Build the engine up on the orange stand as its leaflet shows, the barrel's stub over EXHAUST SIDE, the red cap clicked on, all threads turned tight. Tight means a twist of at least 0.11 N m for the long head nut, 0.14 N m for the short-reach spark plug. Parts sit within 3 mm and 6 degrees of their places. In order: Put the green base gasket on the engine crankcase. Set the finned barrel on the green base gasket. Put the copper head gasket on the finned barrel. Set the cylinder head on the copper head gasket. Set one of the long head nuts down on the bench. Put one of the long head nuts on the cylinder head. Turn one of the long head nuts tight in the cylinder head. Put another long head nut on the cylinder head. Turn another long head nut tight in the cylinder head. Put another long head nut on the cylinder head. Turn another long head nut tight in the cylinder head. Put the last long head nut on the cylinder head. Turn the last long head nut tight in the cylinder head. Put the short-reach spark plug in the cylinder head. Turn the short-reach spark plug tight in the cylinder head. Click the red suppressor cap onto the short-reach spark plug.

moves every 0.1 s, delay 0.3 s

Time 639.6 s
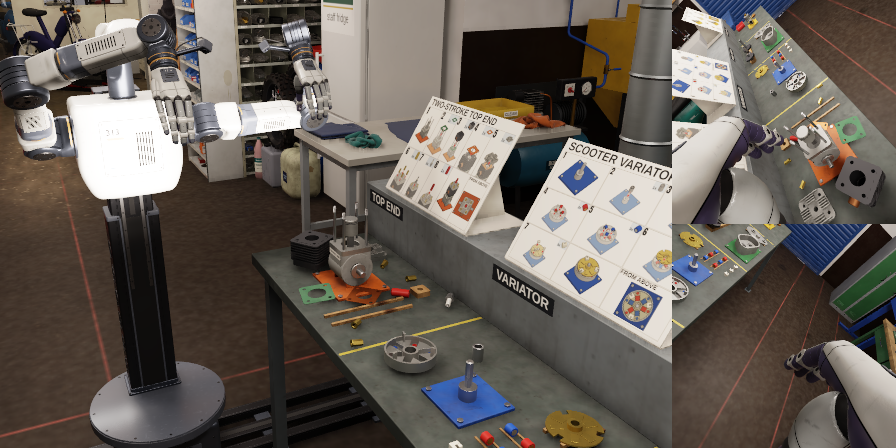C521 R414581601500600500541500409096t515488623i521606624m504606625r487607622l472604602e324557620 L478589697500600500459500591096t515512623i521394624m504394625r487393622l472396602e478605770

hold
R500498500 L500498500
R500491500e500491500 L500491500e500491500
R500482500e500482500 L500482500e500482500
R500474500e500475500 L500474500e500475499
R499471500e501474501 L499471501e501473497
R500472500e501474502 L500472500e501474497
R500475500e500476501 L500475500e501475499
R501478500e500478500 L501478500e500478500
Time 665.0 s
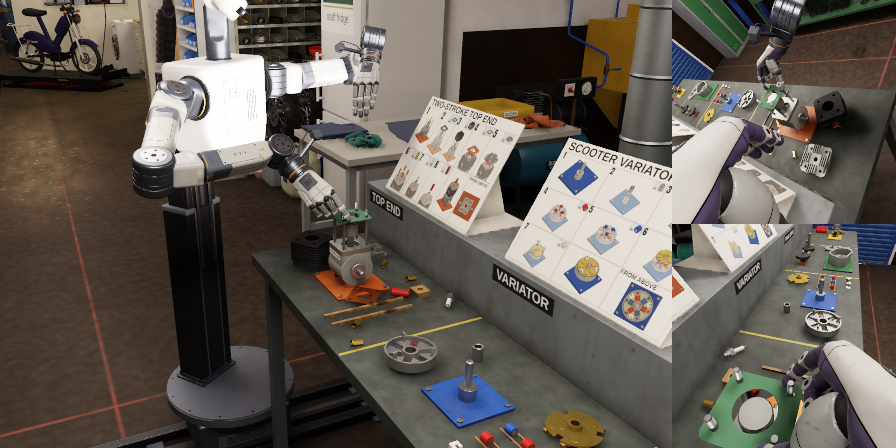C521 R500645643553581523539500408042t516508625i516585626m506545563r490542556l478542551e393607613 L518597744500600500524500597096t515512623i521394624m504394625r487393622l472396602e515582841

R500527501
R500521500
R499515500
R499508500
R500504500
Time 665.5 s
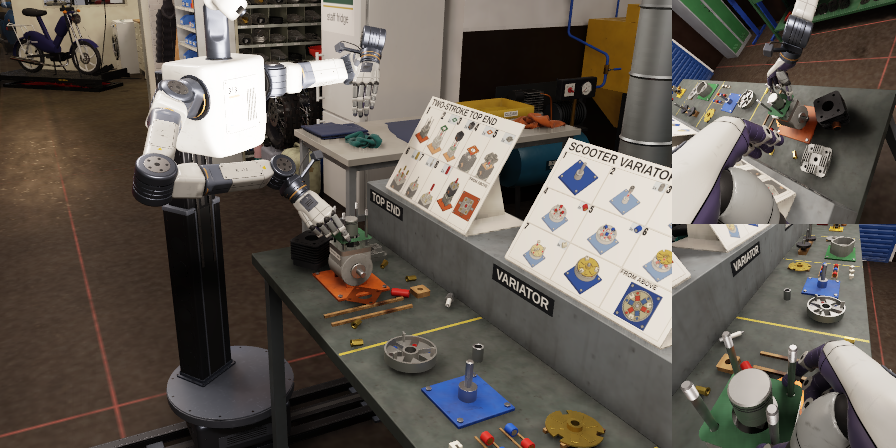C521 R500659643553581523539501408042t516508625i516585626m506545563r490542556l478542551e392613615 L518597744500600500524500597096t515512623i521394624m504394625r487393622l472396602e515581841

hold
hold
hold
Rt501530496i502470495m500500501l500500501
Rt500516499i500485499m500499505r500498502l500500503
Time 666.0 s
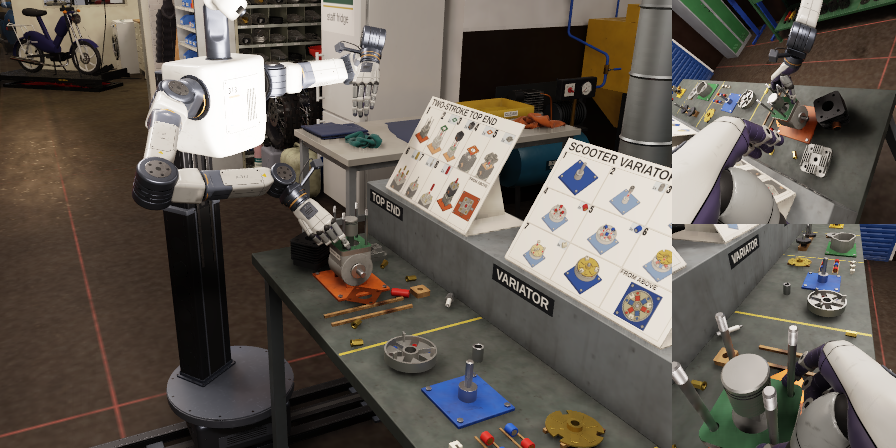C521 R500663643553581523539500408042t516508625i516585626m506545563r490542556l478542551e392615616 L518597744500600500524500597096t515512623i521394624m504394625r487393622l472396602e515581841

Rt499499500i499502500m500500506r500498507l501498506
Rt499493500i499508500m500498508r500498509l501498507
Rt500492499i500509499m500500507
Ri500507499r500501503l501499503
Ri500502500m500501503r500500501l500500501
Rt500499500r500500501l500500501
Rt500501500
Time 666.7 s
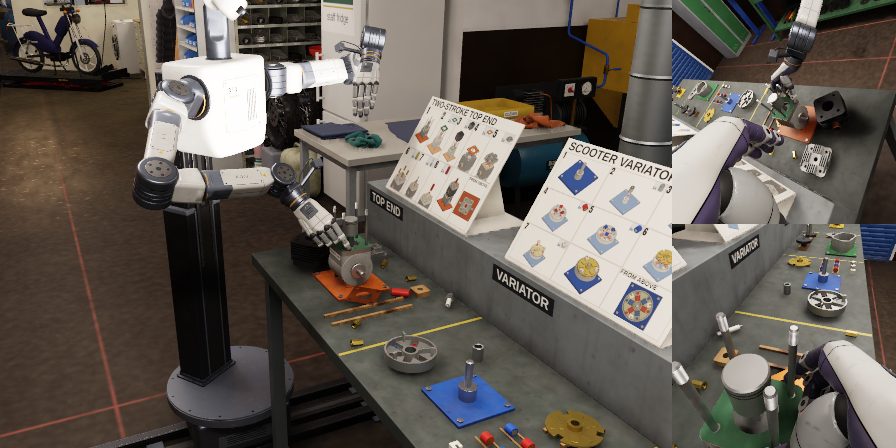C521 R500663643553581523539500408049t515503625i515591626m506543572r490540565l479540558e392615616 L518597744500600500524500597096t515512623i521394624m504394625r487393622l472396602e515581841

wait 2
Rt500500501i501500500
Rt500496500i503504500m499500511
Rt500492500i505508500m499513534
Rt500489499i506508500m499543548
Rt500490499i506509499m501558538
Rm501543517
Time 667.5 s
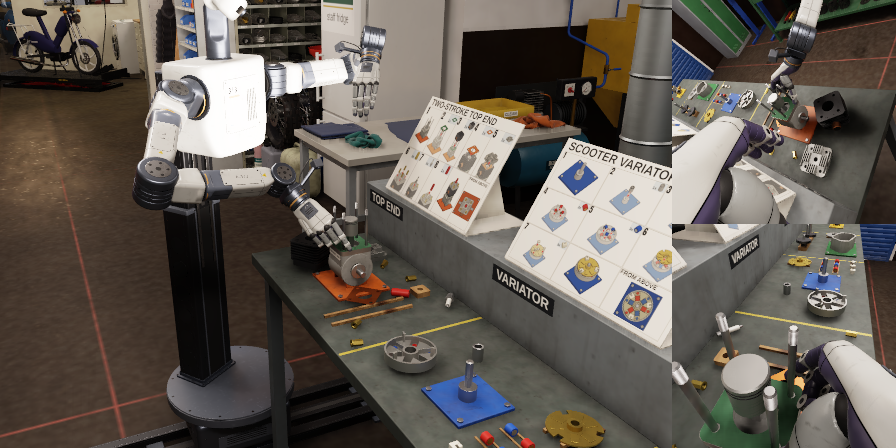C521 R500663643553581523539500408054t515500625i516594626m506543577r490540566l479539560e392615616 L518597744500600500524500597096t515512623i521394624m504394625r487393622l472396602e515581841

Rm502536506
Rm502537502
Rm503541500
Rm503546498
Rm504551496
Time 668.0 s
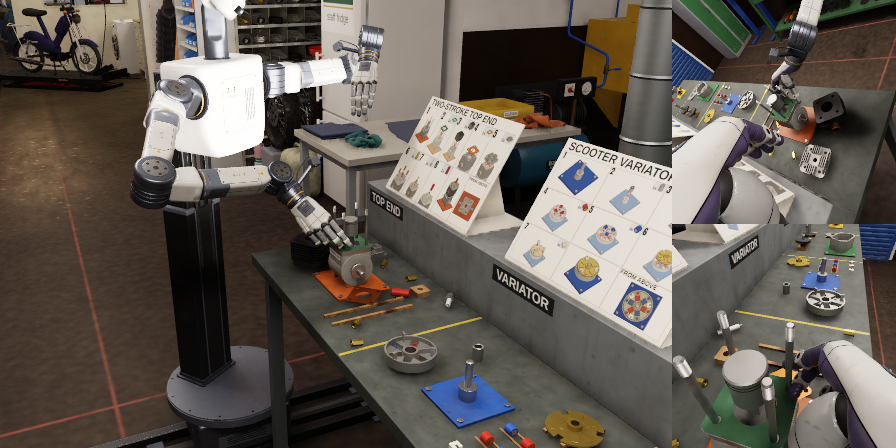C521 R498662645553581523539501408086t515488623i523604625m505574623r490540566l479539560e392615616 L516597745500600500524500597096t515512623i521394624m504394625r487393622l472396602e515581841

R508504493499499500500m505555493
Rm505555492
Rm505555491
R510496490
R510484490m505555491
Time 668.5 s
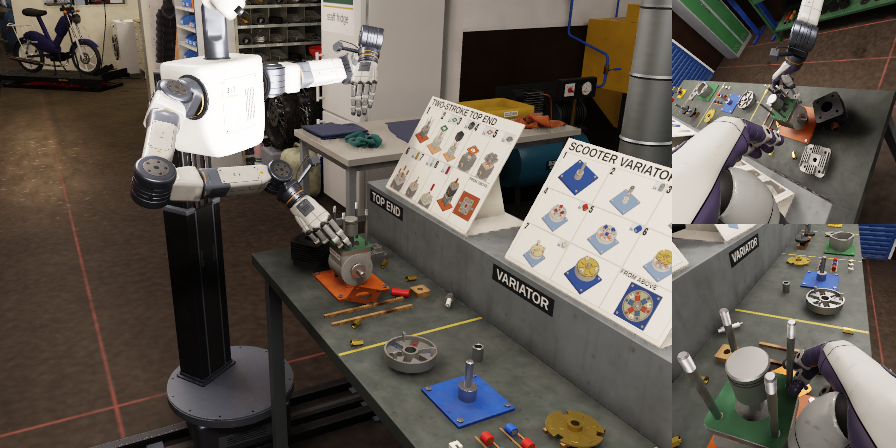C521 R498662646553582523539501408089t515488623i523605625m505579623r490540566l479539560e392615616 L516597746500600500524500597096t515512623i521394624m504394625r487393622l472396602e515581841

R510467489m506554490e502483494
R509453495m505524492e503477492
R501446500m498484506e502475492
R496443505499498500500t500502501i500499500m496476509e503477494
R490454516497495505500t500500501i500501499m497480507e508478495
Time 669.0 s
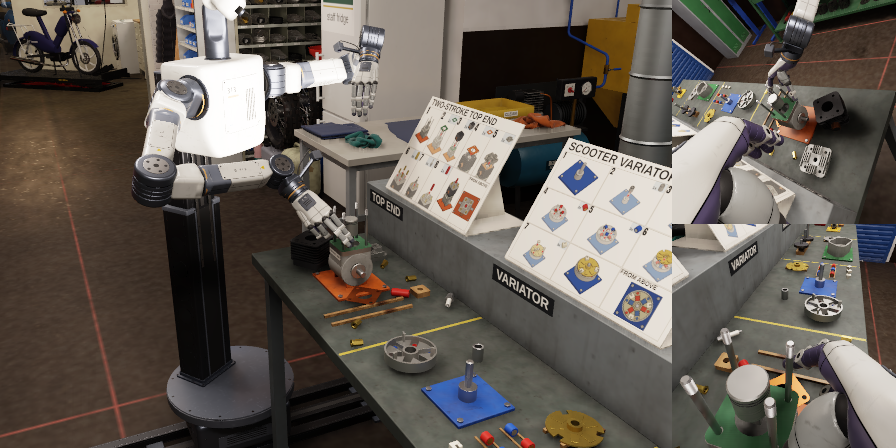C521 R500656643553582522538500408096t515488623i523605625m509629617r490540566l479539560e393612615 L517597744500600500524500597096t515512623i521394624m504394625r487393622l472396602e515581841

R483474529495490512500
R478490541492486517500
R475497547490484518500
R474504549487483518500
R475513547485482519500e542495508
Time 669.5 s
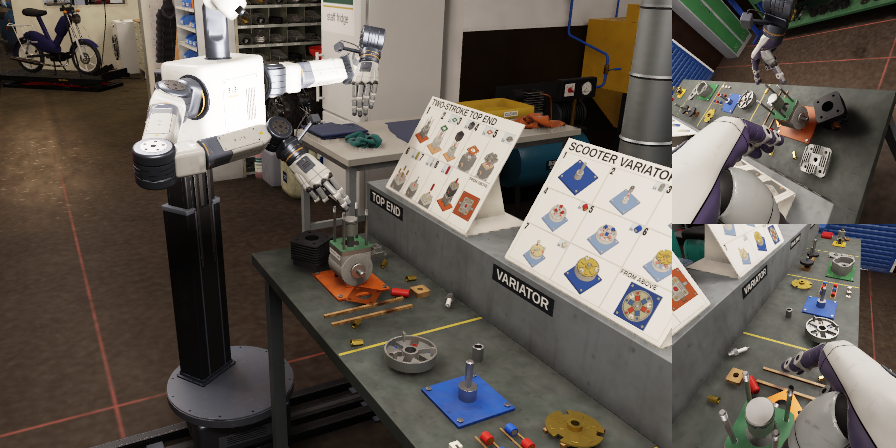C521 R497634649546586523544500410096t515489623i523601626m507607625r490540566l479539560e396601612 L517597745500600500524500597096t515512623i521394624m504394625r487393622l472396602e515581841

R480527539484482519500
R488541527483482519500
R494551517483483517500
R497555512484484515500e526517515
R497549508486486511500e521513514
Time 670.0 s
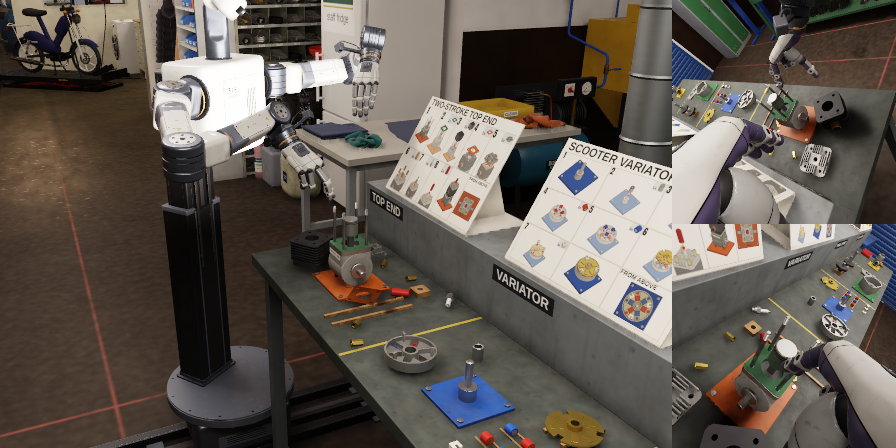C521 R484639670513599511568499426096t515488623i523601626m507607625r490540566l479539560e413599615 L517597745500600500524500597096t515512623i521394624m504394625r487393622l472396602e515582841

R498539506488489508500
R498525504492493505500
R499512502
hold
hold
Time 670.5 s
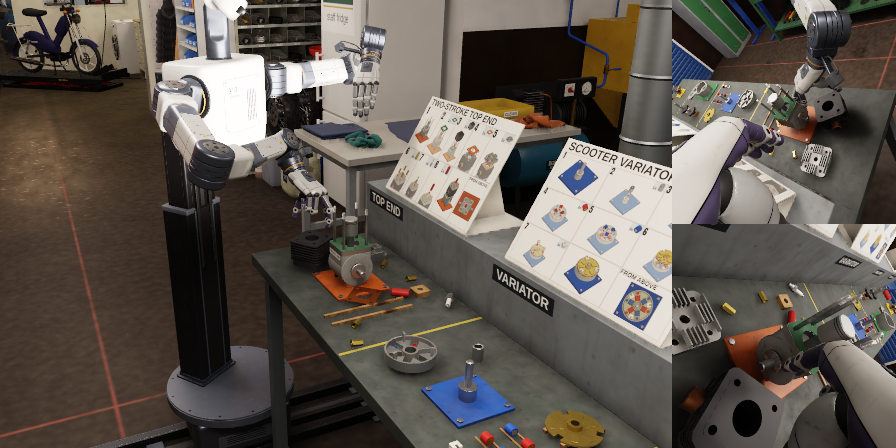C521 R481662675491599486584500446096t515488623i523601626m507607625r490540566l479539560e425606622 L518597744500600500524500597096t515512623i521394624m504394625r487393622l472396602e515581841

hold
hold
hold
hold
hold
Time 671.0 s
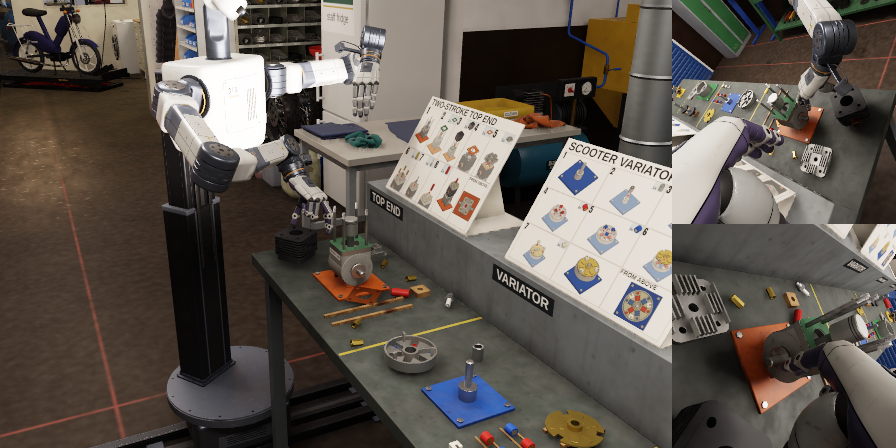C521 R481665675489598482585500448096t515488623i523601626m507607625r490540566l479539560e426607623 L518597744500600500524500597096t515512623i521394624m504394625r487393622l472396602e515581841

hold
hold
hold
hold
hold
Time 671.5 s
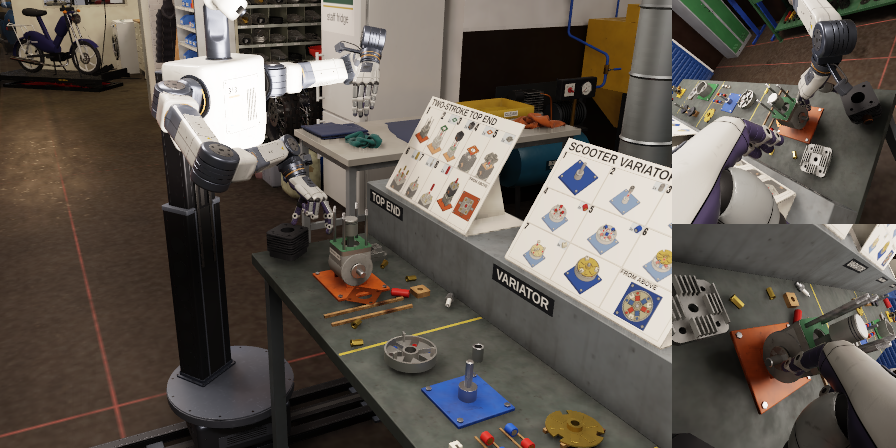C521 R481665675489598482585500448096t515488623i523601626m507607625r490540566l479539560e426607623 L518597744500600500524500597096t515512623i521394624m504394625r487393622l472396602e515581841

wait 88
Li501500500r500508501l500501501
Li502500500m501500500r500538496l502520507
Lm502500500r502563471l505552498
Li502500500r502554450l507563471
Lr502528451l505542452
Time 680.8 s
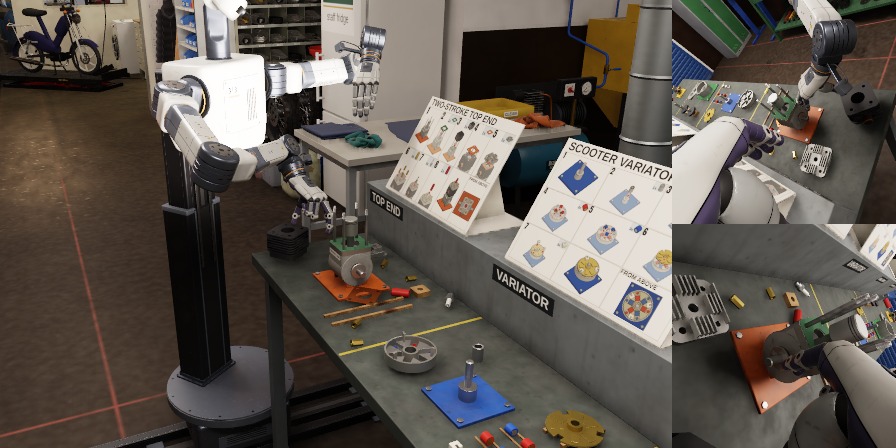C521 R481665675489598482585500448096t515488623i523604625m507607625r490540566l479539560e426607623 L518597744500600500524500597096t515512623i522394624m504394625r487398622l472397603e515581841

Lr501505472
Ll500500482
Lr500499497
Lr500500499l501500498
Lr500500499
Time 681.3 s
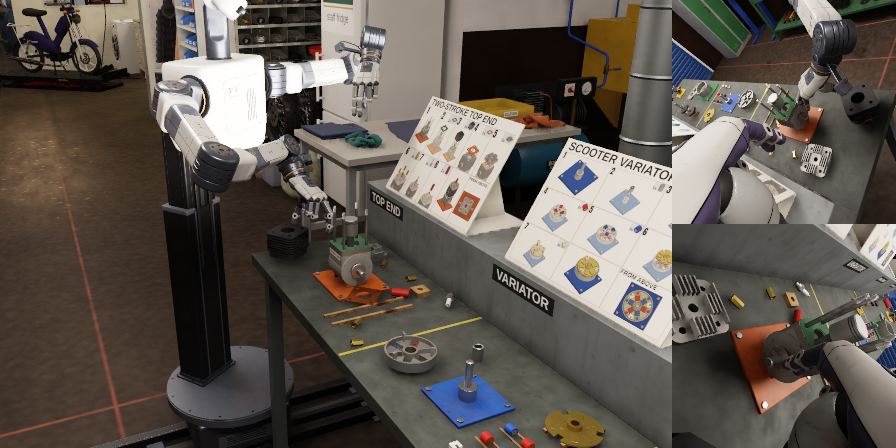C521 R481665675489598482585500448096t515488623i523604625m507607625r490540566l479539560e426607623 L518597744500600500524500597096t515512623i524395624m506394625r490460568l478461563e515581841

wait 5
R494493491501493499500 L493509493500507499500
R486486481501485499500 L485518485499515498500
R478478469503478499500 L476529476499523498500
R472474462504473499500e415461469 L470534471499527497500
R470471458504470499500 L468537469499530497500
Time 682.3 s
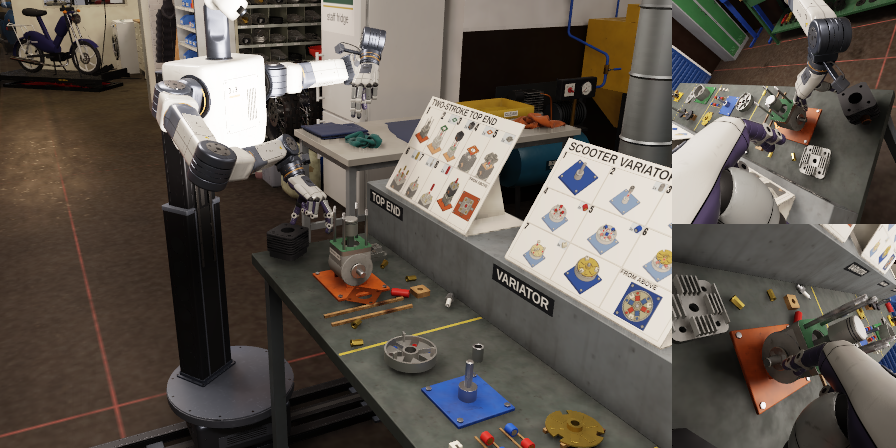C521 R480663673490598482588500452096t515488623i523604625m507607625r490540566l479539560e425606622 L516599743501600500529500596096t515512623i524395624m506394625r490460566l479461560e515582841

R470470459504470500500 L468537470498530497500
R470470462504470500500 L470537471497529498500
R471471464504471500500 L471536473497528498500e514519460
R471471466504472500500 L472535473497528499500e512518458
R470471469505473500500 L473533474497527499500
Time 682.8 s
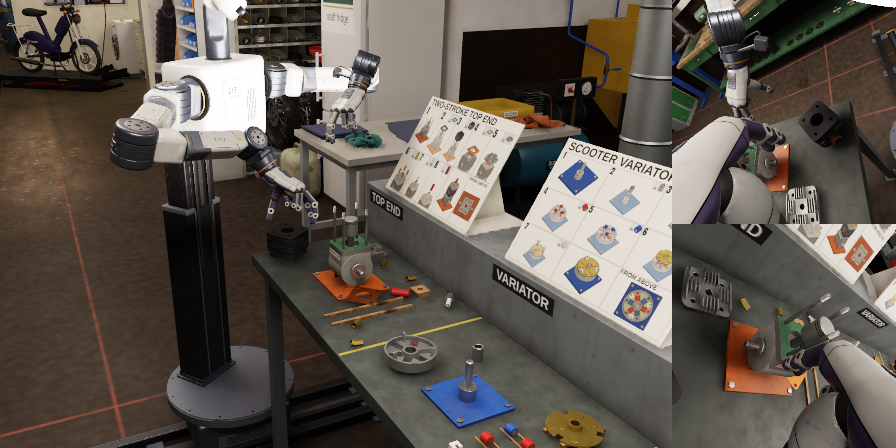C521 R467651655498599485600501496096t515488623i523604625m507607625r490540566l479539560e385589610 L502616729505600496569499573096t515512623i524395624m506394625r490460566l479461560e523589826

R468470471505473501500 L472534473497527499500
R464469474504471502500 L471536472497528499500
R460467477504470502500 L470538470497530499500
R457466479504469503500 L470538469496531499500
R456466481504469503500 L470538470496531499500
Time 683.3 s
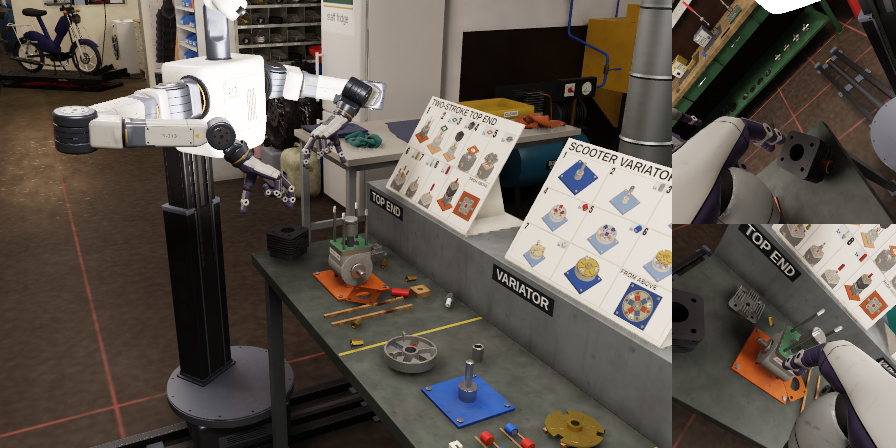C521 R452637640503600491591500541096t515488623i523604625m507607625r490540566l479539560e351583618 L489633716504599490594500534096t515512623i524395624m506394625r490460566l479461560e529599806

R456466482504468504500 L469538470496530500500
R461470484503472504500 L470537470497530501500e485518445
R469476487502477504500 L470537470497530501500e481516445
R479484492501485503500 L474534472497527501500e480513451
R489493496501492502500 L478528478497522501500
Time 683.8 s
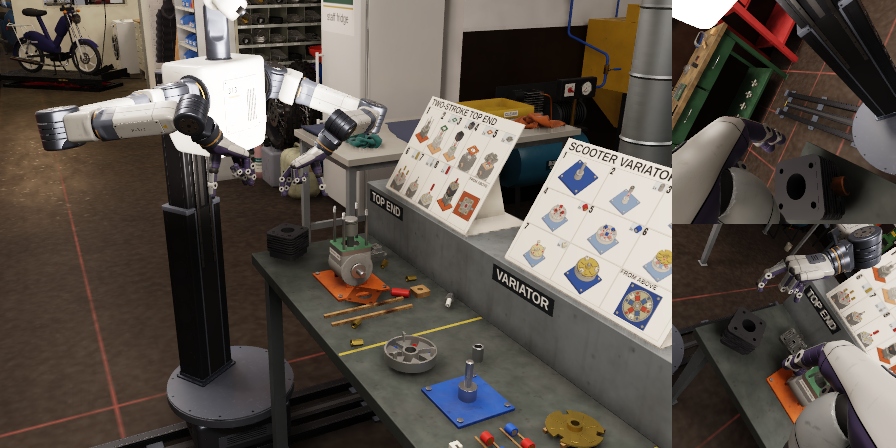C521 R431621631503600498559499580096t515488623i523604625m507607625r490540566l479539560e340583624 L474651701497599483599500484096t515512623i524395624m506394625r490460566l479461560e526611779

L486518486498514500500
L493508494499507500500
hold
hold
L500500500
